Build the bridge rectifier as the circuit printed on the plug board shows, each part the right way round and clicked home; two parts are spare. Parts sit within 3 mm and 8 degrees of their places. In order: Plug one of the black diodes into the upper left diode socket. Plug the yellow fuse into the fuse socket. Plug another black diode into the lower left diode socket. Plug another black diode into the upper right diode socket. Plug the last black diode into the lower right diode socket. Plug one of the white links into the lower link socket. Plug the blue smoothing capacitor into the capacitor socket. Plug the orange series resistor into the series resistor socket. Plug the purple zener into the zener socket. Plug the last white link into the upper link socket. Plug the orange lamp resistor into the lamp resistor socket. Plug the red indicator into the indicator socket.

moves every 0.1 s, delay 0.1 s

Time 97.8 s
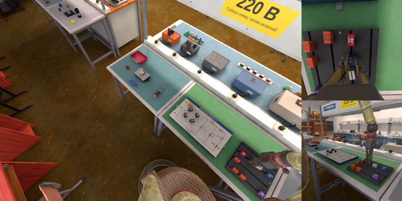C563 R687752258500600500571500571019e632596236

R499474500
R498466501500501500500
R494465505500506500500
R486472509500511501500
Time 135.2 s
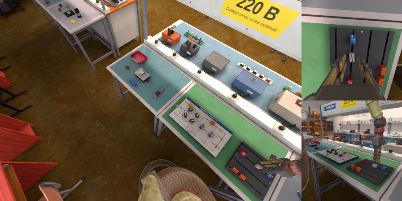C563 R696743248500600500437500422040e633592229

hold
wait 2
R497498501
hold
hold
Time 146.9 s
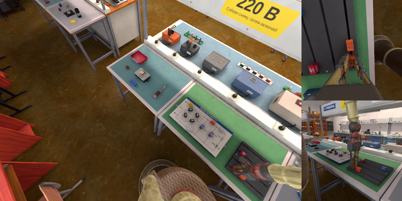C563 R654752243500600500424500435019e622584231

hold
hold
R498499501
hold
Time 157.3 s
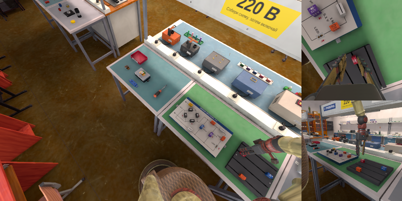C564 R671737274499600500591501541040e619582245

R510509489500482499500
R506512492500484499500
R504510496500488500500
R501507498500493500500
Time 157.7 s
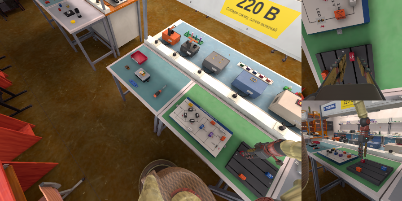C563 R675742270500600500578500562040e622585243

R500503499
hold
hold
hold
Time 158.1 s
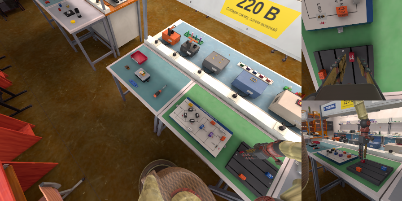C564 R675744270500600499576501565040e623587243

hold
hold
hold
R499498500
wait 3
R499504499
R499509499500499500500
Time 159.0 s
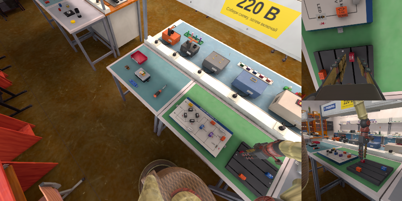C564 R675744270500600500576500565040e623587243

R499514499
R500515499501500500460
R499512499
R499507499
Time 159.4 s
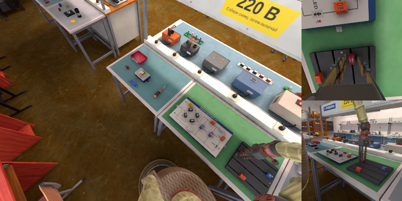C564 R675750270499600500576500565040e625592244

hold
hold
hold
hold
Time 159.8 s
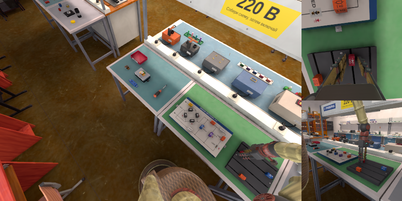C564 R675751270500600500576500565038e626593244

hold
hold
hold
hold
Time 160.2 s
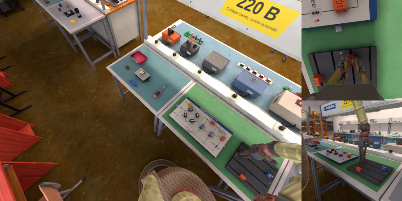C564 R675751270500600500576500565020e626593244

R499493499
R499486499
R499475500
R498467500500501500500
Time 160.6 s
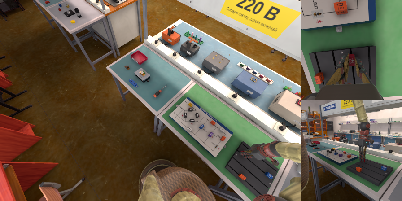C564 R675748270500600500576500565019e625591244

R496466501500506500500
R492472501499512500500
R486482503499516500500
R481490505500519501500
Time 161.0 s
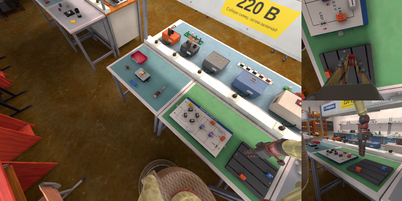C563 R673736271501600500583500556019e620582242

R476496506500520501500
R476498506500520500500
R475498506500520500500
R475499506500520500500
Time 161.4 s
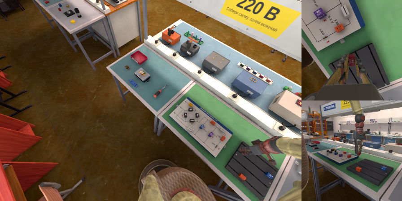C564 R664735273500600500595500531019e615578244

R475499506500520500500
R475499506500520501500
R476498506500520501500
R475498506500520500500
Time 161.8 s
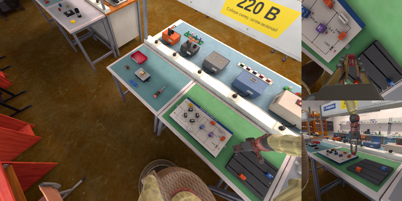C564 R654735276500600500600500502019e611575246

R475498505500520500500
R475498506500520500500
R476498506500520500500
R476499506500520500500
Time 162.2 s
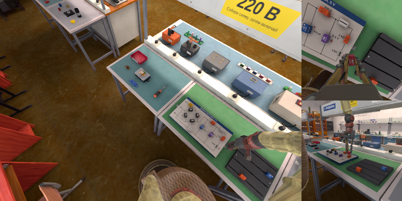C564 R644735279500600500596500473019e606573249

R476500505501520500500
R477503504501520501500
R481509504500520501500
R485516503500519500500
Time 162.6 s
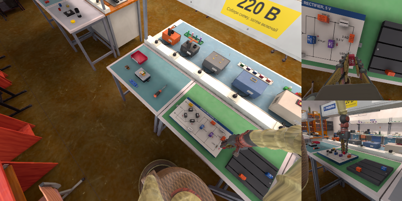C564 R634736282500600500584500446019e601572252

R490520501500516500500
R495518500500512500500
R499512500
R499506498501502500500
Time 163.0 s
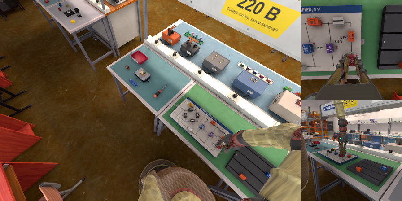C564 R631744283500600499571500430019e602577256

hold
hold
hold
hold
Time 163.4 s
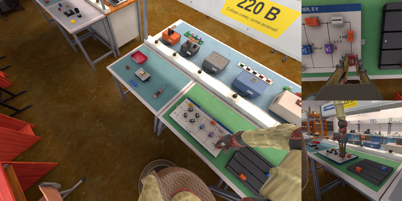C564 R630745283500600500571500429019e603579256

R500501499
R500503499
R499505499
R499506499
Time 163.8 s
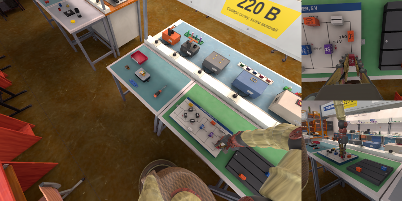C564 R631746283500600500571500429019e603579257

R499508498
R499509498
R499512498
R498514497
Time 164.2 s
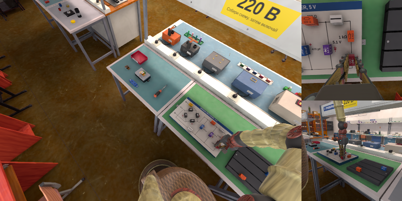C563 R631749283500600501571500429019e605581258

R498514497
R498516497
R498516497
hold
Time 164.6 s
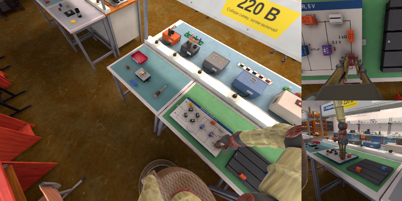C563 R632750284500600501571500429019e606583260

Re507511509
hold
hold
R498505498
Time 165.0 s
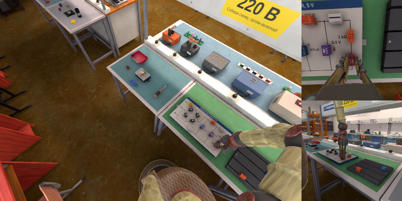C563 R632750284500600501571501429019e607583260

R499500499
R499498499
R500497499
hold
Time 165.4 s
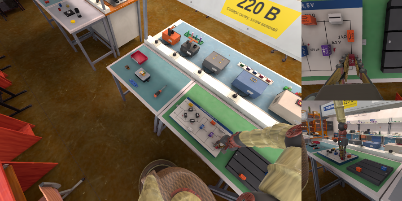C564 R630750283500600500571500429019e605583259

hold
R500499499500500500513
R500501499
hold
hold
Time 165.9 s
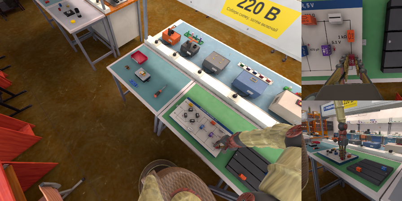C564 R631750283500600501571500429019e605583259

hold
hold
hold
hold
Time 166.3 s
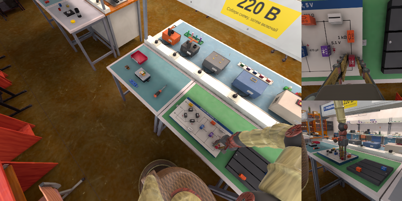C564 R631751283500600500571500429032e605583259

hold
hold
hold
hold
R499495498
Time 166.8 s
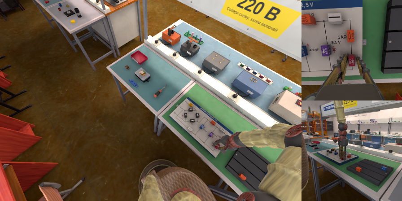C564 R631751283500600500571500429032e605583259

R499490498
R500478498
R501467498500500499538
R505458495503500495500
